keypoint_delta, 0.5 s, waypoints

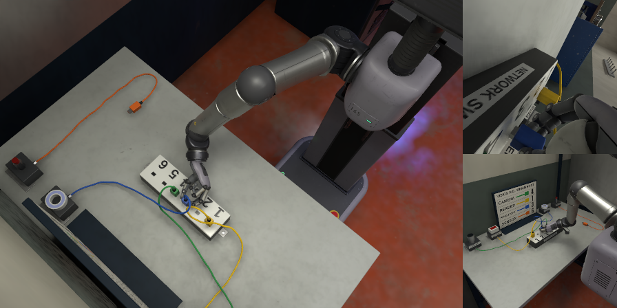R -59 1205 365, -58 43 -69, 76 0 -65, 16, tips 12 24 104, 20 52 105, 5 53 105, -8 36 47. Base. Camera 1281, 5 92 39, 100 -6 0

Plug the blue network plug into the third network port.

R496518504513502491490501509t504524491i498488496m500488495r500500500 B500500500
